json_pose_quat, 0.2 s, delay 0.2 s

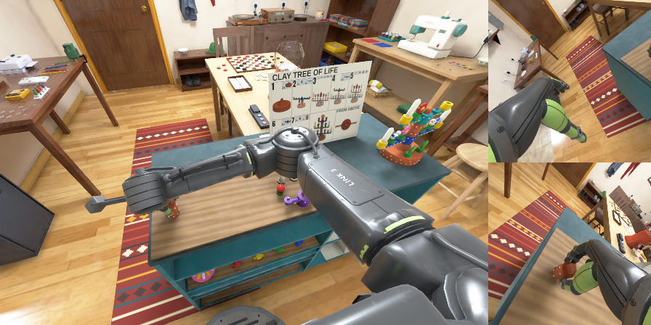R 452 89 57, 1 -2 -100, 100 -5 1, 32, tips 15 21 124, 24 68 125, 6 68 126, -10 40 66, -21 39 60. L 377 399 265, 1 0 -100, -100 0 -1, 96, tips 15 12 123, 21 -106 124, 4 -106 125, -13 -107 122, -28 -104 102. Base. Camera 99 -21 534, 67 -21 -71, -30 -95 0
{"right": {"position": [0.452, 0.089, 0.057], "rotation": [0.008, 0.726, 0.688, -0.003], "gripper": 0.032, "thumb": [0.015, 0.021, 0.124], "index": [0.024, 0.068, 0.125], "middle": [0.006, 0.068, 0.126], "ring": [-0.010, 0.040, 0.066], "little": [-0.021, 0.039, 0.060]}, "left": {"position": [0.377, 0.399, 0.265], "rotation": [0.004, -0.707, 0.707, -0.003], "gripper": 0.096, "thumb": [0.015, 0.012, 0.123], "index": [0.021, -0.106, 0.124], "middle": [0.004, -0.106, 0.125], "ring": [-0.013, -0.107, 0.122], "little": [-0.028, -0.104, 0.102]}, "base": [0.000, 0.000, 0.000]}

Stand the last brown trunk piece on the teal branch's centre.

{"right": {"gripper": 0.014, "thumb": [0.016, 0.037, 0.121], "index": [0.023, 0.063, 0.123], "middle": [0.006, 0.060, 0.123], "ring": [-0.010, 0.040, 0.062], "little": [-0.020, 0.039, 0.055]}, "left": {"position": [0.377, 0.399, 0.264], "rotation": [0.005, -0.707, 0.707, -0.002]}}
